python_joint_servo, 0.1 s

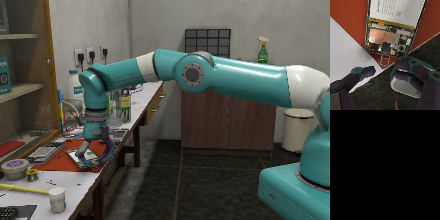R joints 40 73 31 -24 86 88, 496 -364 20, 6 -3 -100, -90 -44 -4, 27, tips 0 -22 108, 10 20 109, -10 20 110. Torso joints 435. Camera 592 433 369, -34 -91 -25, -94 35 -1
arm.servo_j([0.702, 1.283, 0.538, -0.416, 1.498, 1.544])
arm.gripper.move(0.027)
arm.move_thumb(0.000, -0.022, 0.108)
arm.move_index(0.010, 0.020, 0.109)
arm.move_middle(-0.010, 0.020, 0.110)
torso.move(0.435)

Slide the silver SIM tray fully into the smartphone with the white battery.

arm.servo_j([0.689, 1.243, 0.608, -0.431, 1.433, 1.276])
arm.gripper.move(0.031)
arm.move_thumb(0.000, -0.023, 0.109)
arm.move_index(0.010, 0.023, 0.109)
arm.move_middle(-0.010, 0.022, 0.110)
